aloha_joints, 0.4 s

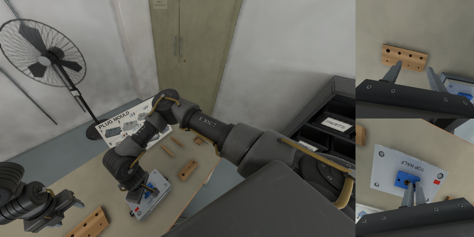R joints 85 -11 -113 106 -71 -11 153, 338 34 104, 0 0 -100, -80 59 0, 7. L joints 96 45 -122 130 -65 -14 10, 380 300 147, 0 0 -100, 34 -94 0, 65. Torso joints 832. Base. Camera 124 -37 733, 64 -33 -69, -45 -89 0
[1.683, 0.785, -2.136, 2.268, -1.139, -0.241, 0.183, 0.59, 1.475, -0.186, -1.969, 1.855, -1.231, -0.195, 2.663, 0.06, 0.832, 0.000, 0.000, 0.000]

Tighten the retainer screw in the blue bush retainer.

[1.675, 0.784, -2.138, 2.262, -1.135, -0.248, 0.177, 0.59, 1.490, -0.197, -2.000, 1.850, -1.195, -0.186, 2.346, 0.20, 0.836, 0.000, 0.000, 0.000]
